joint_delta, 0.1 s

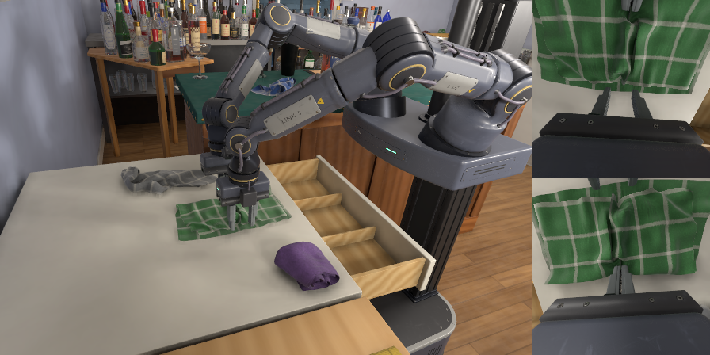R joints 5 76 21 63 -42 49 -59, 598 -71 798, 1 17 -99, 100 -2 0, 2. L joints -1 77 17 60 -43 54 -57, 602 63 806, 0 -5 -100, -100 2 0, 38. Torso joints 583. Base. Camera 837 680 1301, -37 -79 -49, -91 41 4

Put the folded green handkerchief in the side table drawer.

R500500500500500500500498 L500505499497499497500500 B500500500
